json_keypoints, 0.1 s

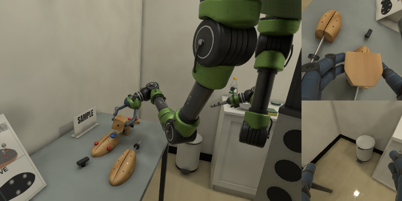R 343 -439 150, 74 -34 -57, -42 -91 0, 126, tips 0 -75 146, 12 74 147, -12 74 147. L 541 204 138, -24 69 -68, 78 56 29, 51, tips 0 52 145, 12 -17 147, -12 -17 147. Base. Camera -162 709 543, 68 -66 -32, -69 -73 5
{"right": {"points": [253.2, -397.4, 219.1, 373.2, -372.2, 150.5, 311.9, -504.8, 150.1], "thumb": [0.0, -74.9, 145.6], "index": [11.5, 73.7, 146.7], "middle": [-11.5, 73.7, 146.7]}, "left": {"points": [570.0, 121.8, 220.0, 568.3, 224.5, 148.4, 513.0, 184.5, 127.8], "thumb": [0.0, 51.5, 144.9], "index": [11.5, -17.1, 146.9], "middle": [-11.5, -16.6, 146.7]}, "base": [0.0, 0.0, 0.000]}

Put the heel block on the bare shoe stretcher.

{"right": {"points": [253.2, -397.5, 219.0, 373.2, -372.3, 150.4, 311.9, -504.9, 150.1], "thumb": [0.0, -74.8, 145.6], "index": [11.5, 73.6, 146.8], "middle": [-11.5, 73.6, 146.8]}, "left": {"points": [554.6, 61.2, 200.4, 547.6, 156.4, 122.4, 501.3, 126.3, 110.3], "thumb": [0.0, 13.7, 139.1], "index": [11.5, 11.0, 133.9], "middle": [-11.5, 11.3, 134.0]}, "base": [0.1, 0.0, 0.000]}
